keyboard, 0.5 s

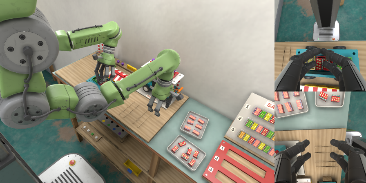R 124 608 539, 0 100 0, -66 0 -75, 50, tips 19 -33 147, 18 33 147, -18 33 147, -18 -33 147. L -157 616 721, -21 87 -44, -76 14 64, 0, tips 18 8 146, 18 -5 146, -18 -17 147, -18 15 146. Base. Camera 732, 3 69 72, 100 -4 0

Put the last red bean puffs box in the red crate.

L> a3 f4 w2
